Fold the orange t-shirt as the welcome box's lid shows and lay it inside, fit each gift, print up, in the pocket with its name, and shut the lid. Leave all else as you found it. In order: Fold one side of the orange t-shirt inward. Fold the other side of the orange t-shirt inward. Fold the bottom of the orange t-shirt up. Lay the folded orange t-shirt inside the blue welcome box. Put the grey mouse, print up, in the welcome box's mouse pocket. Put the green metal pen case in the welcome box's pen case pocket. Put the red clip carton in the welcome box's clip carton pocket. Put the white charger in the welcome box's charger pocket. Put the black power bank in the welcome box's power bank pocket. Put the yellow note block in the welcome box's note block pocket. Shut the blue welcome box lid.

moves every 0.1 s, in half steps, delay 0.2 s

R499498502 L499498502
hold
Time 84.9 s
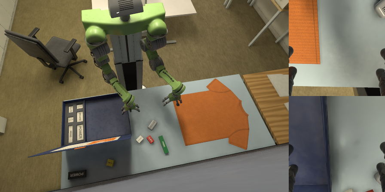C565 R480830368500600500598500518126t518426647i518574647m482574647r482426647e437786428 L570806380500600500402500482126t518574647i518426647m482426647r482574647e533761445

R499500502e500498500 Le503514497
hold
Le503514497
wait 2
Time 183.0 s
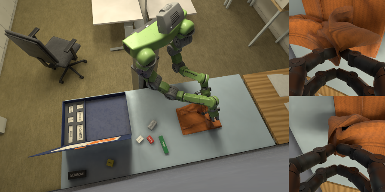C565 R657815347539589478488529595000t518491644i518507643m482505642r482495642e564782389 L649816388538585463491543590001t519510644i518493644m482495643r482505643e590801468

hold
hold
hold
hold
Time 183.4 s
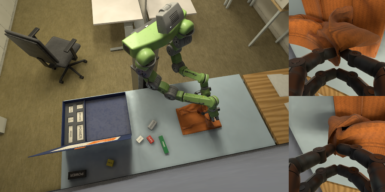C565 R657815347539589478488529595000t518491644i518507643m482505642r482495642e564782389 L649816388538585463491543590001t519510644i518493644m482495643r482505643e589801468

R494500501 L494500501
R489502501 L490502500501500498500
R484506500498498499500 L486504499
R481508498 L484508497503500497500
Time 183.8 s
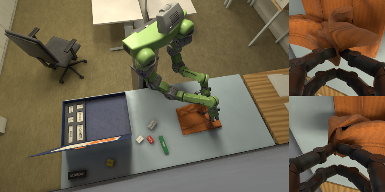C565 R656815347539589478488529595000t518491644i518507643m482505642r482495642e563783390 L649816388538585463491543590001t519510644i518493644m482495643r482505643e589801468

R480510496 L481512498503500497500
R475516495498498499500 L477514497504500495500
R470522496497498500500 L470520496504500495500
R463526495497498500500 L465524495505502494500
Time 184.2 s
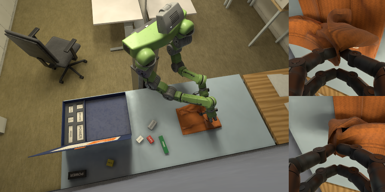C565 R652818346540589477487530594000t518491644i518507643m482505642r482495642e560786390 L645819387540585465492541591001t519510644i518493644m482495643r482505643e587802469

R458530494496496499500 L461530494505502494500
R452536492496496499500 L457534493506502492500
R448542491496496499500 L451540491506500492500
R445546492496496499500 L448542491508500491500
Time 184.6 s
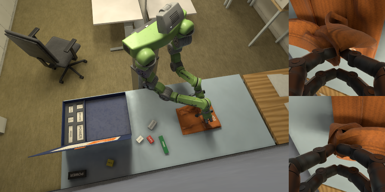C565 R644825345541588476485533593000t518491644i518507643m482505642r482495642e552792392 L638825386543584468495538592001t519510644i518493644m482495643r482505643e585803472

R442548492496496499500 L446546490508502491500
R442548492494496498500 L445546489508502491500
R442550492494496498500 L446546490508502491500
R442550492497496497500 L448546491508502491500
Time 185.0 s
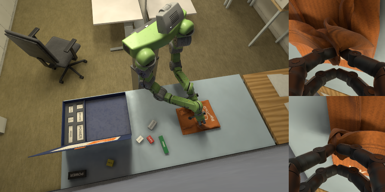C565 R633835342543587474482536592000t518491644i518507643m482505642r482495642e541799395 L627835384549583472497533594001t519510644i518493644m482495643r482505643e583805474

R446546490496496499500 L451546491508502493500
R452542492496496499500 L454542491507500495500
R457540493496496499500 L459536493505500494500
R461536494496496499500 L464532497505502494500
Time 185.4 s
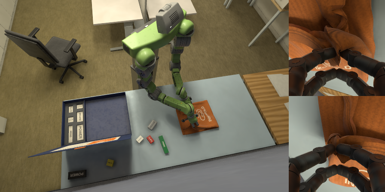C565 R622844340545585473480539590000t518491644i518507643m482505642r482495642e530804399 L617844381554581477500528596001t519510644i518493644m482495643r482505643e582806472

R467528496 L470528496504502495500
R473524499498498499500 L475522495503500497500
R478518498 L478518498504500498500
R483514499498500499500 L483514499
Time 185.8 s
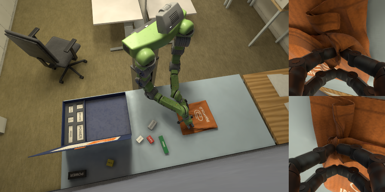C565 R615851339546584473478541589000t518491644i518507643m482505642r482495642e524807402 L611850380557579479501525597001t519510644i518493644m482495643r482505643e581806470

R487510497 L488512498501502498500
R490508500498500499500 L492510501
R494504501 L494504501
hold
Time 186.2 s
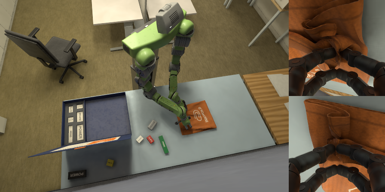C565 R612854338547584472478541588000t518491644i518507643m482505642r482495642e522807403 L608853380558579480502523597001t519510644i518493644m482495643r482505643e580806469

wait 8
Rt500521489i500470482m500473483r500527483 Lt499478488i500530481m500528482r500471482
Rt500519490i500473484m500476485r500525485 Lt499481491i500526485m500524486r500476486
Ri500474485m500477486r500523486 L499500502501500498500t499483491i500525486m500522487r500477487
Rt500511495i500484492m500486493r500514493 Lt500489496i500515493m500513494r500487494
Rt500499500i500501500m500503501r500497501 Lt500501500i500499500m500497501r500503501
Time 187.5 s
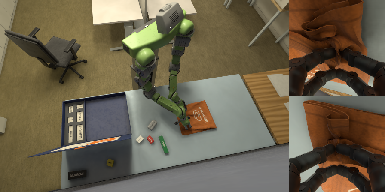C565 R612854338547584472478542588000t518491644i518507644m482505643r482495643e522807403 L608853380558579480502523597001t519510645i518493644m482495644r482505644e580806469

Rt500493502i500509503m500511504r500489504 Lt500506502i500491502m500489503r500511503
Rt500493502i500511503 Lt500506501i500490502
Rt500494502 Lt500505501i500490502
Rt500498501i500504501 Lt499504501i500493502
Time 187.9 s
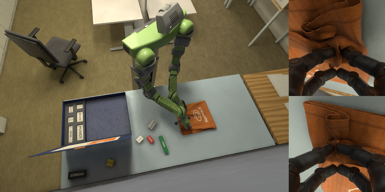C565 R612854338547584472478542588004t518489645i518509644m482509644r482491644e522807403 L608853380558579480502523597006t519513646i518490645m482491645r482508645e580806469

Ri500501500 L499500502i500495501
Rt500497500i500503500m500504500r500496500 Lt500505501i500494501m500497500r500504500
Lt500504500i500495500m500497500
Rt500498500i500502500 Li500497500
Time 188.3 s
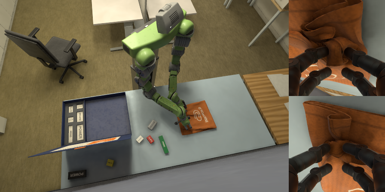C565 R612854338547584472478542588017t518483647i518516646m482516647r482484647e522807403 L608853380558579480502523597022t518518647i518481647m482484647r482516647e580806469

Rm500501500r500499500 Lr500501500
R499498502t500497500i500503500m500503500r500497500 L500498500t500503500i500497500m500497500r500503500
R499494502 L500494500t500502500m500497500
R499488502t500496500i500505500m500504500r500496500 L499488502t500503500i500495499m500495500r500505500
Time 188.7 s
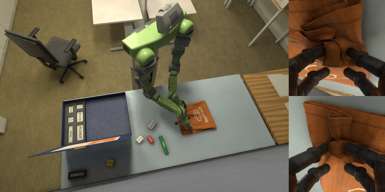C565 R612854338547584472478542588022t518480647i518519646m482519647r482480647e522807403 L608853380558579480502523597029t518522647i518477647m482481647r482520647e580806469

R497480500t500497500i500504500m500504500r500496500 L497482503i500498500m500496500
R496474499t500497500i500504500m500504500r500496500 L493476502t500503500i500498500m500495500r500505500
R493470499t500496500i500505500m500504500r500496500 L487470503t500503500m500496500
R490468497t500496500m500504500r500496500 L483468505t500503500i500498500m500496500r500504500
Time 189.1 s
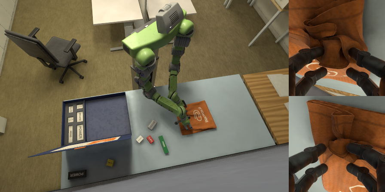C565 R612851338547584472478542588032t518476647i518524646m482524647r482476647e522807403 L607850380558579480502523597036t518525647i518473647m482476647r482525647e580806469

R485468493t500495500i500505500m500505500r500495500 L478468505t500504500i500497500m500496500r500504500
R483468492 L473470504i500497500m500496500
R483472492t500495500i500505500m500505500r500495500 L473470504t500504500i500495500m500495500r500505500
R485476493t500497500 L475476505i500497500r500503500
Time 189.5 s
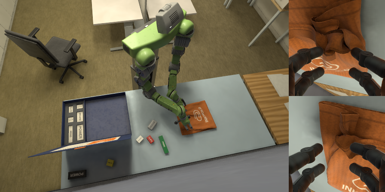C565 R609844337547584472478542588043t518470647i518529646m482529647r482471647e521806403 L603843380558579480503523597043t518530647i518471647m482471647r482529647e580805468

R488482496t500495500i500505500m500505500r500495500 L481482505t500505500i500495500m500495500r500505500
R493488497 L487488503
R496494499
L499498502
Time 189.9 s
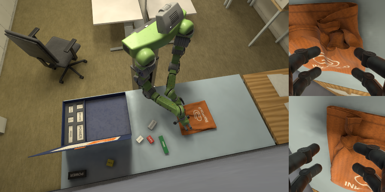C565 R606841335547584472478542588053t518465647i518534646m482534647r482466647e521806403 L599839381558579480503523597052t518535647i518466647m482466647r482534647e579804467

L499500502
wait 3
R500498503t500501500m500499500r500501500 L500498503t500499500i500501500m500501500r500499500
R498498512500502503500t500502500i500497500m500497500r500504500 L508498509500500503500t500497499i500504499m500503499r500496499
R496498520503504505500t500507499i500490499m500490498r500511498 L517498517501500506500t500493498i500509498m500509498r500490498
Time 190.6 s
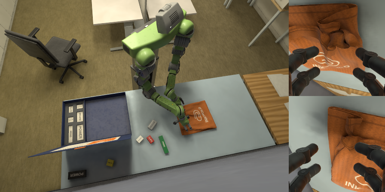C565 R606840335547584472478542588054t518465647i518535646m482535647r482465647e521806403 L599839381558579480502523597054t518535647i518465647m482465647r482535647e579804467

R494498533507506508500t500502500i500497500m500497500r500503500 L527500527501502508500t500498500i500503500m500503500r500497500
R493496546507510511500i500501500m500502500r500498500 L536498535501502508500t500501501i500498501m500499501r500502501
R493496559507512513500m500504501 L547498541502502510500
R492496563509514515500 L552498544503502513500r500503500
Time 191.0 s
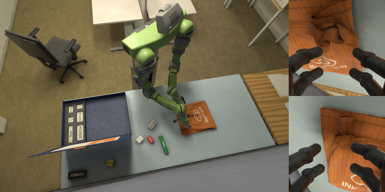C565 R605840340542587473480538590045t518469646i518529646m482529646r482471646e520806403 L603839384555581480502522597045t518531646i518470646m482470646r482529646e580804470

R491500565511514514500 L556500545504504514500
R494498565511514514500 L556498542504504514500
R494500565511514514500 L558498539504502514500
R495498563510512513500 L558498537504502514500
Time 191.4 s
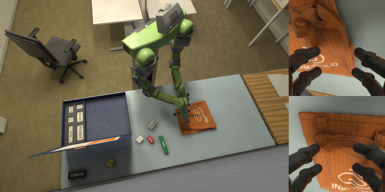C565 R603840353531592475486530594049t518467647i518532646m482533647r482468646e520805406 L614839393546587481503520598049t518533647i518467647m482468647r482533647e582804479

R497500562508510512500 L559500535504502514500e496504505
R499498561505508509500 L559498532503504513500e497504497
R504500562507506508500 L560498531503504513500e500502490
R508500563505506507500 L560498528503502513500e507500482
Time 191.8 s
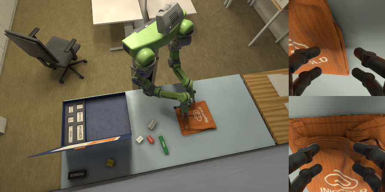C565 R602840368520596478492524597049t518467647i518532646m482533647r482467646e521804408 L627840401535592482503518598049t518533647i518467647m482468647r482533647e581804482

R510504564505506507500 L561500523504502514500
R512504564505506507500 L563500518504502514500
R518504564507506508500 L564500516506504512500
R524504563507506508500 L564500516504504511500
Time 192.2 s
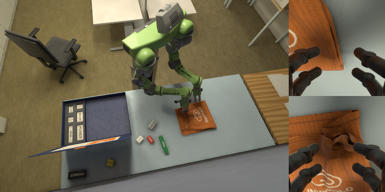C565 R604841381514597481495520598049t518467647i518532646m482533647r482467646e524803409 L640840406524596484503516599049t518533647i518467647m482468647r482533647e584804477

R525504564505506507500 L564502513503502513500
R527504565506506505500 L564504513503502513500
R530504565506506505500 L564506513504502511500
R534506563507508508500 L565508512504504511500
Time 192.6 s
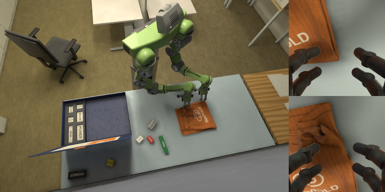C565 R609842394508598484499517599049t518467647i518532646m482533647r482467646e530802411 L654841409515598486504514599049t518533647i518467647m482468647r482533647e592802470

R535506562507508508500 L565510512503504513500
R538506561506506505500 L565510509503502513500
R536506557505504504500 L559510509504502511500
R529506550505504504500 L551508507504502508500
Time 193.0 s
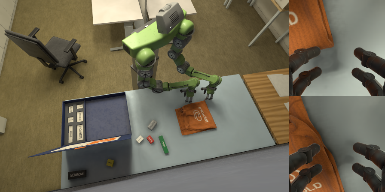C565 R617844408502599487504513599049t518467647i518532646m482533647r482467646e540799413 L667843412505599488505512599049t518533647i518467647m482468647r482533647e604799464

R521504538505504504500 L537504505502502507500
R515500525 L524502502
R507498513 L510500500
L502498501500500500500
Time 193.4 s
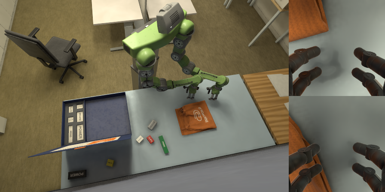C565 R623845416499599489506511599049t518467647i518532646m482533647r482467646e548797416 L676845413499599490506510599049t518533647i518467647m482468647r482533647e613796460

hold
hold
R498500499500502500500
hold
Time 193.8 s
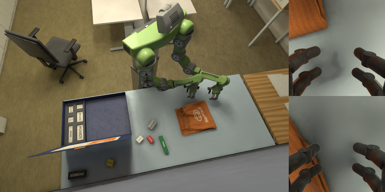C565 R623845417499599489506511599049t518467647i518532646m482533647r482467646e548797416 L677845413499599490506510599049t518533647i518467647m482468647r482533647e613796460

R497498500500500500500 L497500497
R497498500
hold
hold
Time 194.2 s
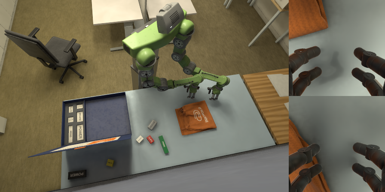C565 R623845417499599489506511599049t518467647i518532646m482533647r482467646e548797416 L677845413499599490506510599049t518533647i518467647m482468647r482533647e613796460

B500501499
B499505494
B499511488
B498517481
B498522475
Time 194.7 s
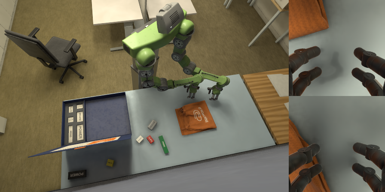C565 R623845416499599490507510599049t518467647i518532646m482533647r482467646e549797417 L677845412499599490507510599049t518533647i518467647m482468647r482533647e614796460

B498528469
B498533463
B497538457
B496542451
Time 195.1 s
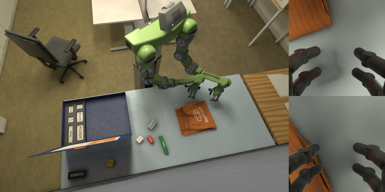C565 R625845417498599490514510599049t518467647i518532646m482533647r482467646e551797422 L679845409498599490513510599049t518533647i518467647m482468647r482533647e619796461

B496547447
B497551442
B497555438
B497558434
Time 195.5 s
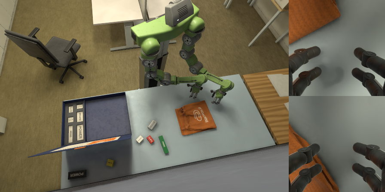C565 R631845417497599490529510595049t518467647i518532646m482533647r482467646e560797435 L683845401496599490529510595049t518533647i518467647m482468647r482533647e634796461

B497561432
B497563429
B497564427
B497565425
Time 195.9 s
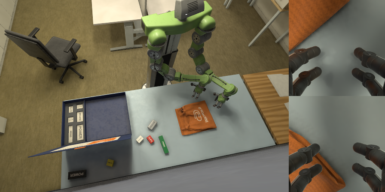C565 R639845416495599491547511588049t518467647i518532646m482533647r482467646e572797447 L686845390495599491546510588049t518533647i518467647m482468647r482533647e650796459

L497498500 B497566425
B496567424
B497567425
B497566426
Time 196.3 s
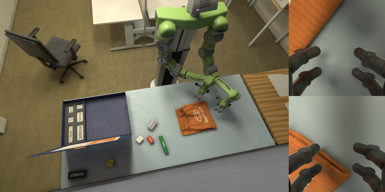C565 R646845413493599492565511576049t518467647i518532646m482533647r482467646e588797458 L687845377493599493564510576049t518533647i518467647m482468647r482533647e667796452

B497565427
B497562429
B497560432
B497557436
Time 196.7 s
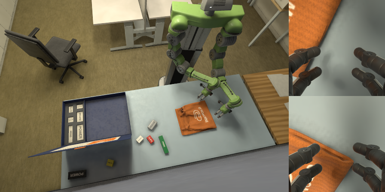C565 R654845408491599494579511560049t518467647i518532646m482533647r482467646e606797465 L686845365491599494579510560049t518533647i518467647m482468647r482533647e681796442

B496554439
B497550443
B497546447
B497542453
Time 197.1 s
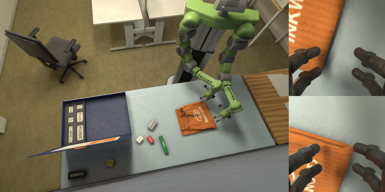C565 R659845403490599496589511545049t518467647i518532646m482533647r482467646e622797468 L682845355490599496589510545049t518533647i518467647m482468647r482533647e692796432

B497537458
B497532464
B498526469
B498521476
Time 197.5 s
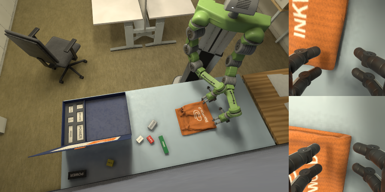C565 R662845399490599497594511532049t518467647i518532646m482533647r482467646e633797468 L678845348490599497594510532049t518533647i518467647m482468647r482533647e698796424

B498515482
B499510489
hold
hold
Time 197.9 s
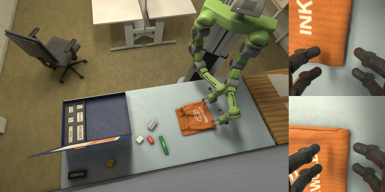C565 R663845397490599498596511526049t518467647i518532646m482533647r482467646e638797468 L676845345490599498596510526049t518533647i518467647m482468647r482533647e700796420

hold
hold
hold
hold
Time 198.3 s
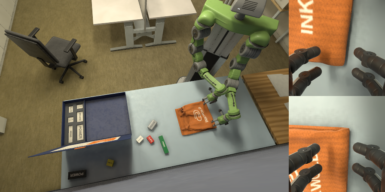C565 R662845397490599498596510526049t518467647i518532646m482533647r482467646e638797467 L676845344490599498596510526049t518533647i518467647m482468647r482533647e700796420

R500502503 L500502503
R499506504 L497504503
R497510503498502499500 L495510506498502499500
R499514504500502497500 L495514506500502497500
